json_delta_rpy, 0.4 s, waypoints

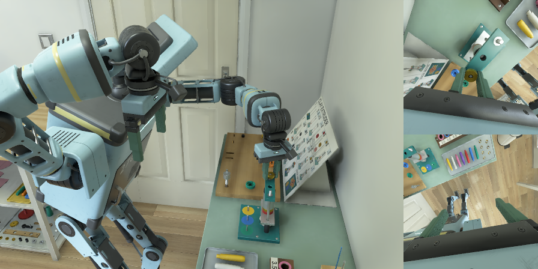R 328 -281 509, 0 0 -100, 0 -100 0, 110. L 568 80 193, 0 0 -100, -85 -53 0, 26. Base. Camera 633 -846 904, -27 81 -52, 95 30 -2

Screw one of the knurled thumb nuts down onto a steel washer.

{"right": {"position": {"x": 0.1, "y": -0.5, "z": -0.3}}, "left": {"position": {"x": 0.6, "y": -0.9, "z": 0.1}, "rotation": {"roll": -0.1, "pitch": 0.1, "yaw": -51.6}, "grip": 0.00}, "base": {"forward": 0.0, "left": 0.1, "turn_left": 0.0}}
